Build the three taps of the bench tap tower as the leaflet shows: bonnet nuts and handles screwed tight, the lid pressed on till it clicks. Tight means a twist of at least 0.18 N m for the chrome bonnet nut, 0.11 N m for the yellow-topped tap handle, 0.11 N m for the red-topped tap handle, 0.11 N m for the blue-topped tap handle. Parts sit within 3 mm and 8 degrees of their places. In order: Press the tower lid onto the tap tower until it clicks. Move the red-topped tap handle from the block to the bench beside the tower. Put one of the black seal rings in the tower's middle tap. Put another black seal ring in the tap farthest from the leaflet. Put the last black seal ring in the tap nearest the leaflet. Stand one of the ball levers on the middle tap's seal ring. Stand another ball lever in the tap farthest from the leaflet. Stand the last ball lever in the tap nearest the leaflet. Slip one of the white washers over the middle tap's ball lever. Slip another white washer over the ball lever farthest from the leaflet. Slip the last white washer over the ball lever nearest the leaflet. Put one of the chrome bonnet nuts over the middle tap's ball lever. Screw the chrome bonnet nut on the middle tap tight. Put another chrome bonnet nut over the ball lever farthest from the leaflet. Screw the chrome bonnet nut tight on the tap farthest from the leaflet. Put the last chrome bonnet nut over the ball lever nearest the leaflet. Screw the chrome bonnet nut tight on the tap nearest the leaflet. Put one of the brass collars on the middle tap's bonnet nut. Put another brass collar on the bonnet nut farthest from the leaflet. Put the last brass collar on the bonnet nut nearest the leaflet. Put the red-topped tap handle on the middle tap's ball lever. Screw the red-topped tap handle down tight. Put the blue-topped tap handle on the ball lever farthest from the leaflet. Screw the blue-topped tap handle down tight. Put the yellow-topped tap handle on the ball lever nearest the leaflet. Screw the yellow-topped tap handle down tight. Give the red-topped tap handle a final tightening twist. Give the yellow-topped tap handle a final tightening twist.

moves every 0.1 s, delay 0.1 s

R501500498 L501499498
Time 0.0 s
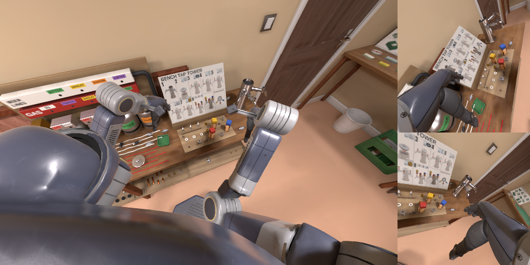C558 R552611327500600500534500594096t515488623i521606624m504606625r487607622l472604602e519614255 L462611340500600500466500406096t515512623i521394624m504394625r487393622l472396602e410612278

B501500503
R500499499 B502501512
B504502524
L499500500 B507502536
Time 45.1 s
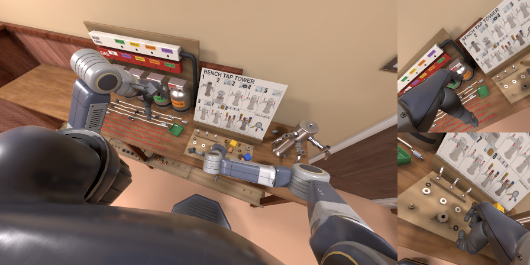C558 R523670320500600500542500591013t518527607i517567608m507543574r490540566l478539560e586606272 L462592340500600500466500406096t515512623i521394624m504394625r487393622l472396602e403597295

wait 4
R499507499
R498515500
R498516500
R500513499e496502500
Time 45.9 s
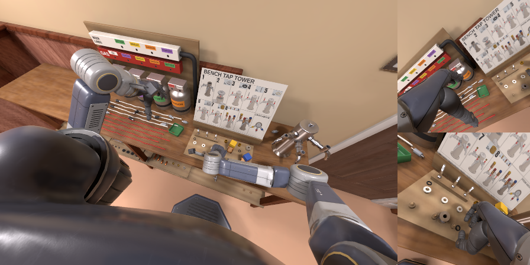C558 R522674320500600500542500591013t518527607i517567608m507543574r490540566l478539560e584607271 L462592340500600500466500406096t515512623i521394624m504394625r487393622l472396602e403597295

R500510499e497500501
R500507500
hold
R500500499
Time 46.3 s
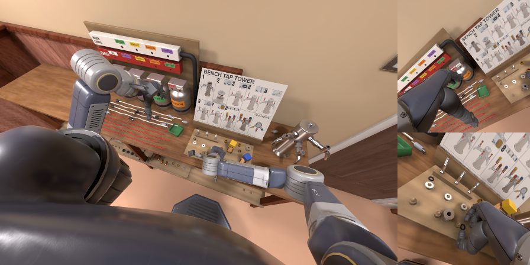C558 R522678321500600500542500591013t518527607i517567607m507543574r490540566l478539560e583608272 L462592340500600500466500406096t515512623i521394624m504394625r487393622l472396602e403598295

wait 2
Rt500505499i500495500
hold
Ri501495500
Rt500502500i501495500
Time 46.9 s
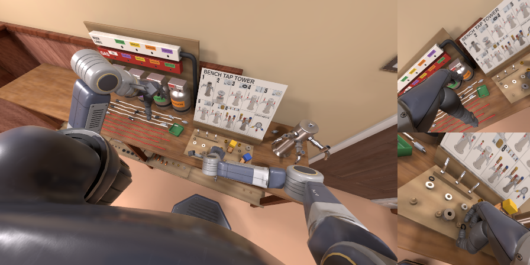C558 R522678321500600500542500591007t518531606i518563608m507543574r490540566l478539560e583608271 L462592340500600500466500406096t515512623i521394624m504394625r487393622l472396602e404598295

Ri501495500
Rt500501500i500495500
Rt500503500i500496500
Rt500500499i500499500
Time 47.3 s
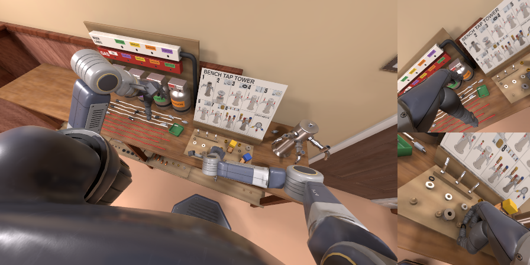C558 R522678321500600500542500591003t518532606i518558608m507543574r490540566l478539560e583608271 L462592340500600500466500406096t515512623i521394624m504394625r487393622l472396602e404598295

Rt500502498i500498498m500500498r500500499l501500499
Rt501503498i501497498m500500497r500500497l501500497
R502498499t501504498i501496498m500500497
R504495499t500504499m500500497r500500497
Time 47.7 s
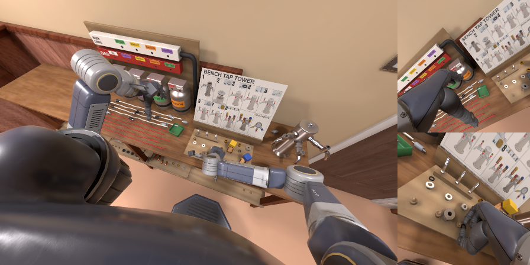C558 R522678320500600500542500591003t518533606i519558608m507543572r490540564l479539558e583608271 L462592340500600500466500406096t515512623i521394624m504394625r487393622l472396602e404598295

R504486499m500500497r500500497l500500498
R503474499501501500500m500500497l500500498
R507461499501503500500m500500497r500500497l500501498e509490505
R514451497500506500500e514486506
